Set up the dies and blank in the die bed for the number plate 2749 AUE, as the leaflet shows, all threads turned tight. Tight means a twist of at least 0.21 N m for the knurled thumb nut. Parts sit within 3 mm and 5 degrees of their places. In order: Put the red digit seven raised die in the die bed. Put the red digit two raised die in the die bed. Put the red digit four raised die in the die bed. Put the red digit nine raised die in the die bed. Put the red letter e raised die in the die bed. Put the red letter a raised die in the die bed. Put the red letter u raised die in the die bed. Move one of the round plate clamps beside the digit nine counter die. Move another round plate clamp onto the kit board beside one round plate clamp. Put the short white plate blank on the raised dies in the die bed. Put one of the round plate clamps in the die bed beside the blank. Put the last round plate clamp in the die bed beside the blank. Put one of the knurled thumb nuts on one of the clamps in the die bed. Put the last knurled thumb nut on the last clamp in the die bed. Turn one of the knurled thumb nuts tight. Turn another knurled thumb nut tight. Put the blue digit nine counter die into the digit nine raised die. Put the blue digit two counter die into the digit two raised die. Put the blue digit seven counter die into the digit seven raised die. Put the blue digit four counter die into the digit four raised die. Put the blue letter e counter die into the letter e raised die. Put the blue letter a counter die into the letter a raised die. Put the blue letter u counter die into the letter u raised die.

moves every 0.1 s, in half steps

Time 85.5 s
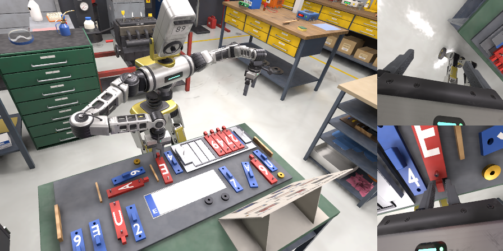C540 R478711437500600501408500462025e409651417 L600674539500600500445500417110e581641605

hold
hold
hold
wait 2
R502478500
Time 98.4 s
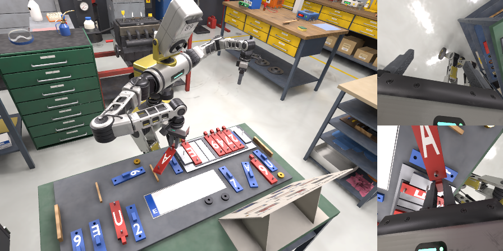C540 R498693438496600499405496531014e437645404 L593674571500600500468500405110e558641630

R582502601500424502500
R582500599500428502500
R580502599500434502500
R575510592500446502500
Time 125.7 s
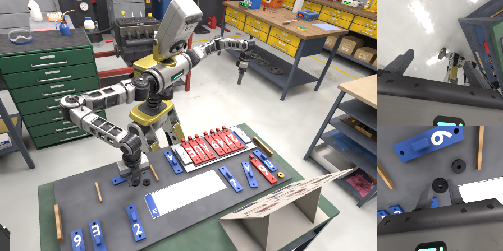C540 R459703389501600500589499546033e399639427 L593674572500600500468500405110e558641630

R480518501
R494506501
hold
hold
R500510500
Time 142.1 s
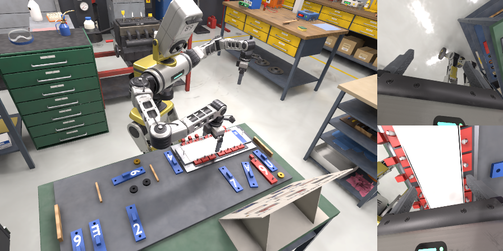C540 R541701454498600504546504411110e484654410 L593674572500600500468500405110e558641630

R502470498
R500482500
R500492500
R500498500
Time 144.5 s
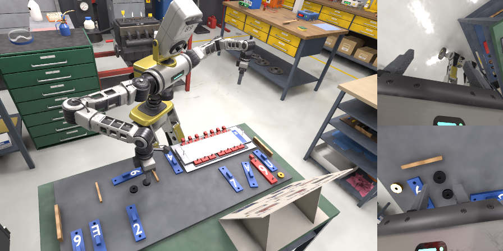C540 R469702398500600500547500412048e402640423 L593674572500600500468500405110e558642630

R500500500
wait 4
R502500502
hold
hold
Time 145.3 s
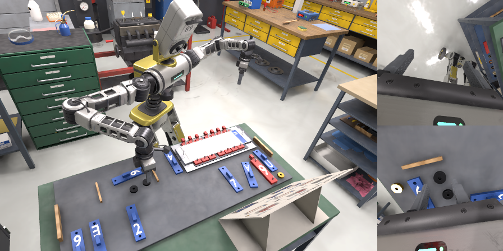C540 R470702398500600500547500412048e402640423 L593674572500600500468500405110e558642630

hold
R500512500
R500526500
R500536500
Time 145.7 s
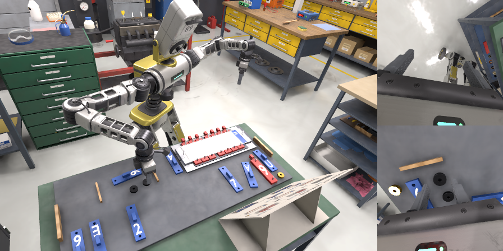C540 R470706398500600500547500412048e402640423 L593674572500600500468500405110e558642630

R500540500
R498538500500502500500
R498530502
R500518502
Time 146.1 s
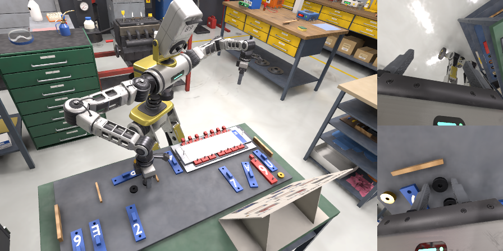C540 R469713399500600500546500411048e403640422 L593674572500600500468500405110e558642630

hold
hold
R500498500500500500460
R500498500500500500460
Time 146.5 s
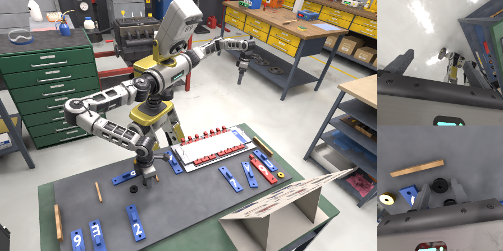C540 R469714399500600500546500411034e404640422 L593674572500600500468500405110e558642630

R500500500500500500460
R500500500500500500490
R500500500500500500490
R500500500500500500490
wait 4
R502474500
R507446505
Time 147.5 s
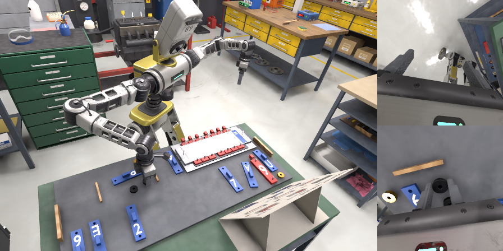C540 R470710399500600500546500411033e403640422 L593674572500600500468500405110e558642630

R520422515
R539412525
R567430543
R589458558
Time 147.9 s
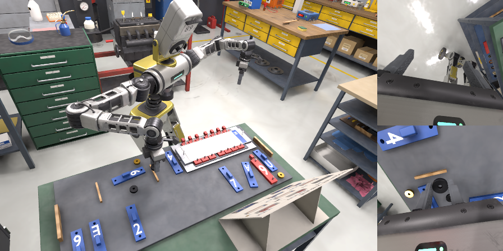C540 R481694406500600500546500411033e407641419 L593674572500600500468500405110e558642630

R600482568
R604494568e604518443 Le500498500
R604500568
R604498568
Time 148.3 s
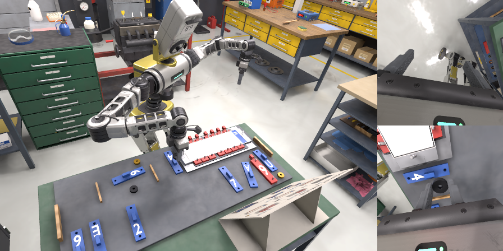C540 R503693421500600500546500411033e430646406 L593674572500600500468500405110e558641630

R602502570
R604500568
R604500568
R604500570
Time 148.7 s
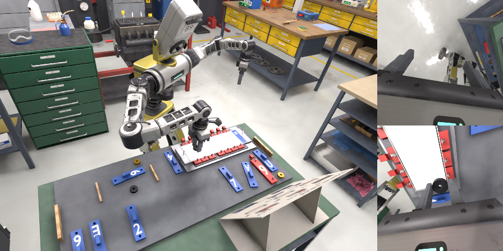C540 R525693436499600500546500411033e459649403 L593674572500600500468500405110e558641630

R604500568
R604498568
R604498568
R604500568
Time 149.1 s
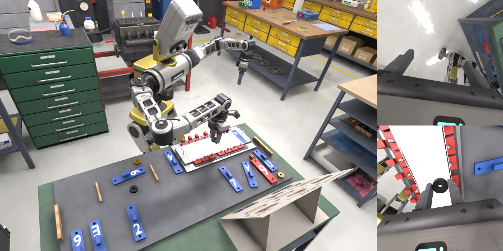C540 R548693451499600500546500411033e486650410 L593674572500600500468500405110e558641630

R604500568
R604500568
R604500568
R602502566
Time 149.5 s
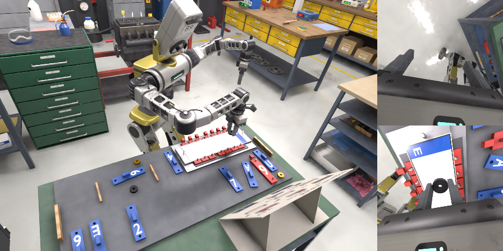C540 R570693466499600500546500411033e507648426 L593674572500600500468500405110e558641630

R597506561
R586512554
R562518538
R540522521
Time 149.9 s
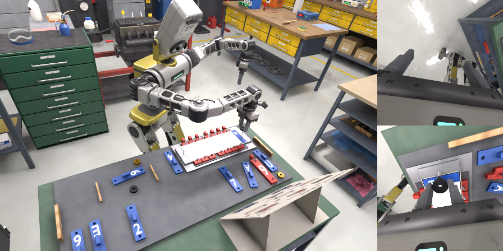C540 R586696477499600500546500411033e520647445 L594674572500600500468500405110e558641630

R519516507
hold
hold
hold
hold
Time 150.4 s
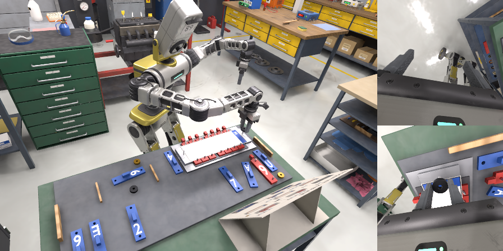C540 R587697477500600500546500411033e522648448 L593674572500600500468500405110e558642630

R500502500
R500506502
R498508502
R498510502
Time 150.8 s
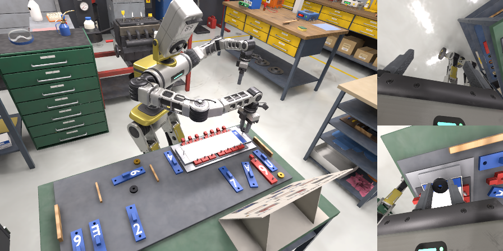C540 R587699478500600500546500411033e522648448 L593674572500600500468500405110e558642630

R500510500502500500500
R502510498
R500506500
R500502500
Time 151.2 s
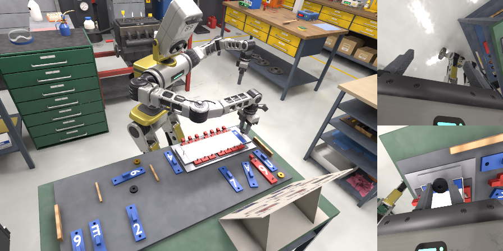C540 R587700478500600501546501411033e521650448 L593674572500600500468500405110e558642630

hold
hold
R500506500
R500514500
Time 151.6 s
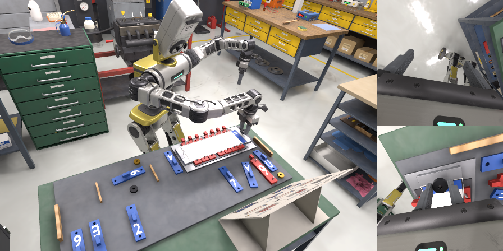C540 R587701478500600501546501411033e521650448 L593674572500600500468500405110e558642630

R500520500
R500520500
R500520500
R500516500
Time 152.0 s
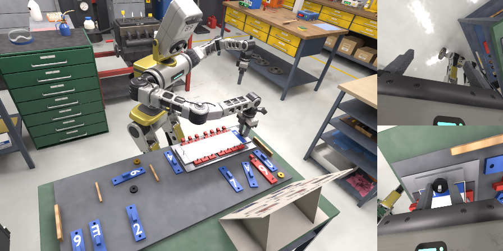C540 R587706478500600501546501411033e521652448 L593674572500600500468500405110e558642630

R500508500
R500502500
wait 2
R500500500500500500512
hold
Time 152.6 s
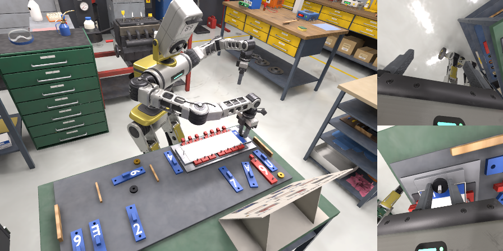C540 R587706478500600501546501411041e521653448 L593674572500600500468500405110e558642630

hold
hold
R500486500
R500458500
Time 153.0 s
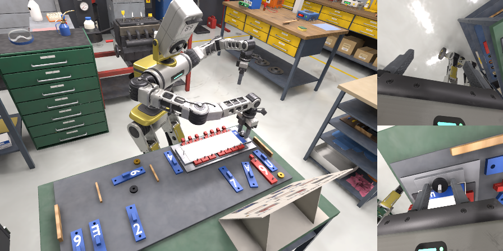C540 R587705478500600501546501411045e521652448 L593674572500600500468500405110e558642630

R498430488
R492412469500502500500
R484426435500504500503
R475460400500508500500
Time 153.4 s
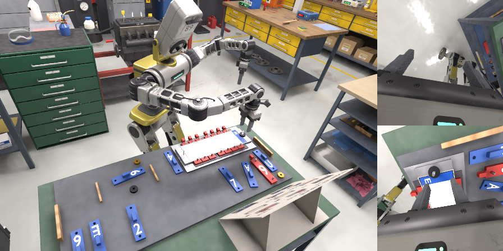C540 R585689471500600500545500411048e519644443 L593674572500600500468500405110e558642630

R468488377500510502500
R467498369500510502500
R468502375500510500500
R469506385500510500500
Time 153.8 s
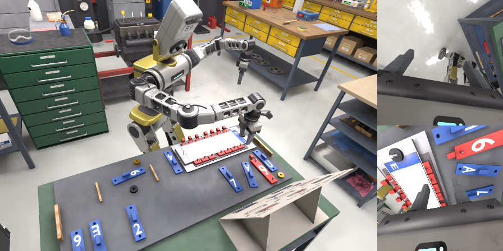C540 R579688443500600501538501407048e509643428 L593674572500600500468500405110e558642630

R477518414500508500500
R490536456
R498536488
hold
